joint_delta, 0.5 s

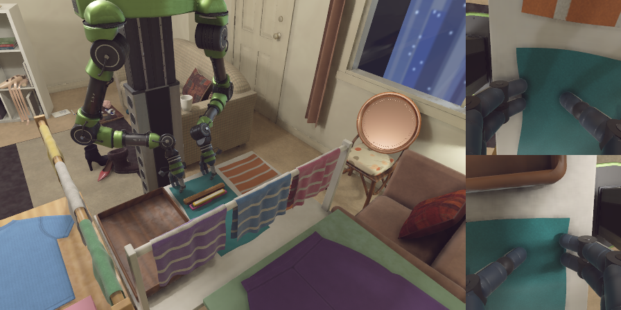R joints -60 -32 116 -37 -67 -111, 236 -74 17, 0 0 -100, -100 0 0, 36, tips 0 -27 145, 12 26 146, -12 26 146. L joints -54 -35 118 -36 -63 -114, 239 99 17, 0 0 -100, 100 1 0, 36, tips 0 27 146, 12 -26 146, -12 -26 147. Torso joints 661. Base. Camera 1213 -531 1004, -63 50 -59, 60 80 5

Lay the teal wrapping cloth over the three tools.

R518503496512512484464t500524492i500480495m500480495 L523504499520508472464t500476491i500520495m500521494 B500500500
